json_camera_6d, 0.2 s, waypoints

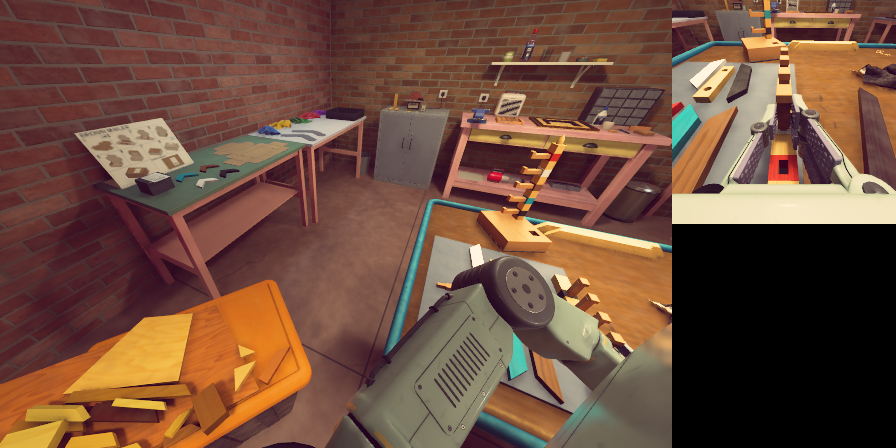R 601 274 489, 39 -28 88, 91 23 -33, 16. Base. Head -29 36. Camera 577, 0 -81 -58
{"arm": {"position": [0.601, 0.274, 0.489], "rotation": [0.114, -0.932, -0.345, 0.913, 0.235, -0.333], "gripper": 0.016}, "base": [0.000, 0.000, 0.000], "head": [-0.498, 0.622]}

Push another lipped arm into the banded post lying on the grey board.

{"arm": {"position": [0.600, 0.287, 0.496], "rotation": [0.120, -0.933, -0.338, 0.913, 0.238, -0.332], "gripper": 0.000}, "base": [0.000, 0.000, 0.000], "head": [-0.496, 0.622]}
